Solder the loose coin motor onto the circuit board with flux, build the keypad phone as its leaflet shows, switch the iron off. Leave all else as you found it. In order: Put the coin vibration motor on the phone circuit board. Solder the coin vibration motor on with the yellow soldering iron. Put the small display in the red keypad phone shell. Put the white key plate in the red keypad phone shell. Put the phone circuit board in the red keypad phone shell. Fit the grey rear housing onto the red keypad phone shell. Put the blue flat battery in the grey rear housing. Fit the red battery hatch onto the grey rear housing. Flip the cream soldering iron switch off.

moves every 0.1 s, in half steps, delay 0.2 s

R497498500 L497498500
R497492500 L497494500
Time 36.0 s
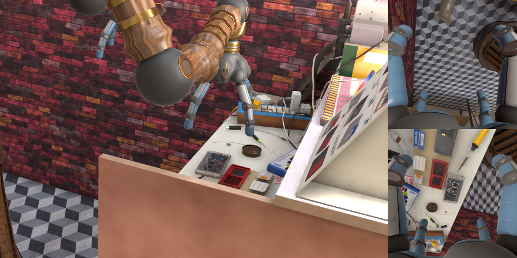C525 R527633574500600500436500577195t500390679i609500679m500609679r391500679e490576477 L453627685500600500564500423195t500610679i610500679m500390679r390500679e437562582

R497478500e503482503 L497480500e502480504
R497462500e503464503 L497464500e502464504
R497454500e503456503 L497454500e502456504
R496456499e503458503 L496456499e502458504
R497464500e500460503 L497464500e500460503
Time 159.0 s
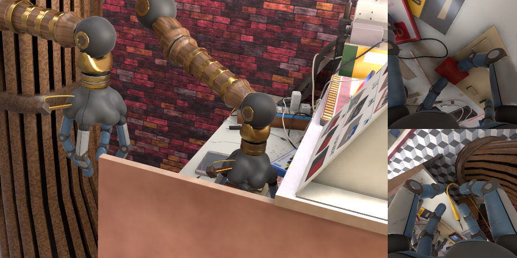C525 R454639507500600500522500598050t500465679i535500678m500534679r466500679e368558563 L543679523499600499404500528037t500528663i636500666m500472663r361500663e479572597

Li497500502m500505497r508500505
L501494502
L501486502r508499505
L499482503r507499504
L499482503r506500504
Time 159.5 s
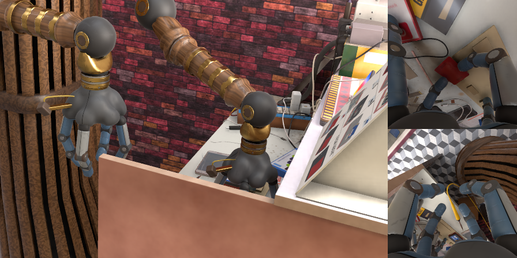C525 R454639507500600500522500598050t500465679i535500678m500534679r466500679e368558563 L543677523499600499404500528037t500528663i630500670m500472663r369500668e479572597

L499488503r505500503
Lr505500503
hold
hold
L498486516
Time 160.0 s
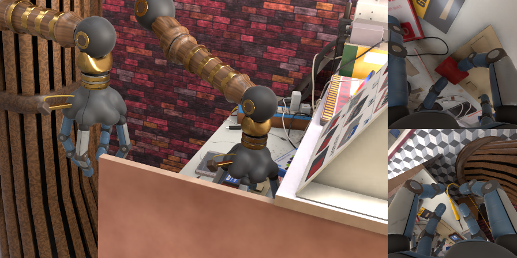C525 R454639507500600500522500598050t500465679i535500678m500534679r466500679e368558563 L543675523499600499404500528037t500528663i628500671m500472663r377500673e478573599

L498476531
L495478545500502500500
L493484552500504500500
L494492559500504500500
L495498562500506500500
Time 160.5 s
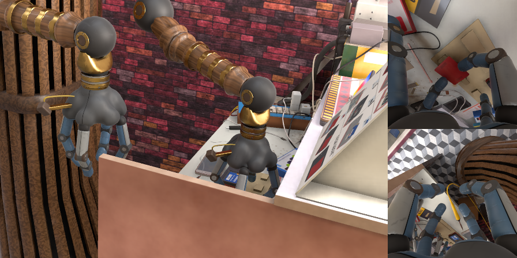C525 R454639507500600500522500598050t500465679i535500678m500534679r466500679e368558563 L543671530500600499404500529037t500528663i628500671m500472663r378500674e477575606

L496502564500506500500
L494502565499506503500
L492502564499506503500
L492500564
L494500565501504502500
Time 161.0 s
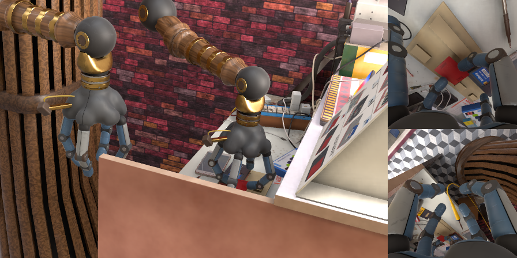C525 R454639507500600500522500598050t500465679i535500678m500534679r466500679e368558563 L541670547500600498406500534037t500528663i628500671m500472663r378500674e479580627

L494500565501506502500e525500578
L493500563500506500500e529496581
L496500558500506500500e525492572
L497500536
L496500512
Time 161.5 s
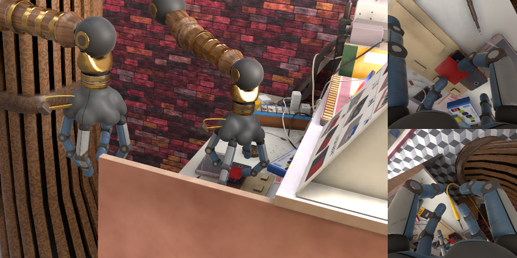C525 R454639507500600500522500598050t500465679i535500678m500534679r466500679e368558563 L540670564500600499408501538037t500528663i628500671m500472663r378500674e485580649

hold
hold
L500500500
hold
L501506502
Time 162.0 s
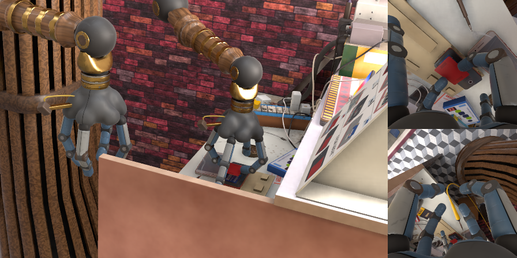C525 R454639507500600500522500598050t500465679i535500678m500534679r466500679e368558563 L540671567500600499408500539037t500528663i628500671m500472663r378500674e487580655

L501520502500498500500
L498526501
L498522501
L498512501
hold
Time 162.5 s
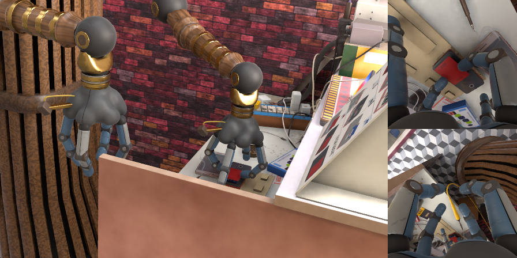C525 R454639507500600500522500598050t500465679i535500678m500534679r466500679e368558563 L540675567499600499408500538037t500528663i628500671m500472663r378500674e486580653

hold
hold
Lt500499499i502500499m500503498
Lt500501500i501500500m500501500
Lm500499500
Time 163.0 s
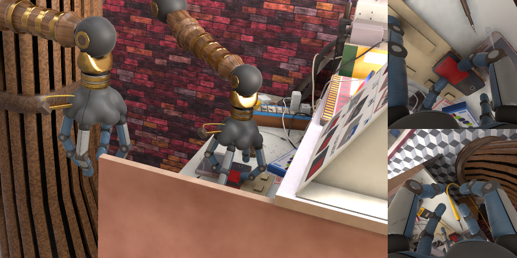C525 R454639507500600500522500598050t500465679i535500678m500534679r466500679e368558563 L540676567499600499408500538037t500528663i628500671m500472663r378500674e486580652

Lt500502500m500498500
Lt500503500m500496500
Lt500504500m500495500
Lt500503500m500495500
Li508500495r490500494
